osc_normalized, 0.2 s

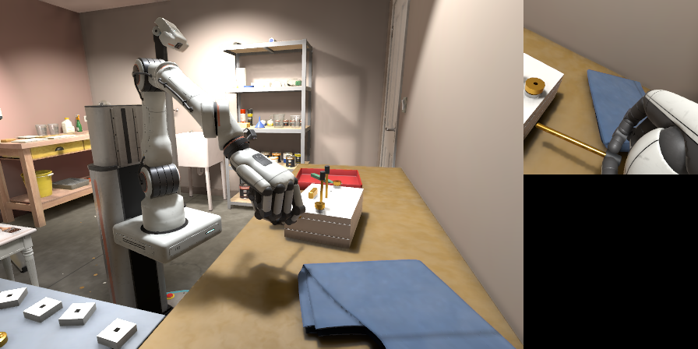R 602 -90 98, 4 6 -100, 100 -2 4, 0, tips 25 52 153, 26 81 155, 9 64 88, -14 61 79, -31 60 72. Base. Camera 931 -650 385, -54 81 -24, 84 55 -2

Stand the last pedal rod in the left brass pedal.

[-0.020, 0.039, 0.287, -0.191, -0.015, 0.021, 0.99, 0.000, 0.019, -0.009, 0.004, -0.022, -0.013, 0.000, 0.000, 0.000, 0.000, 0.000, 0.000, 0.000, 0.000, 0.000, 0.000, 0.000, 0.000]
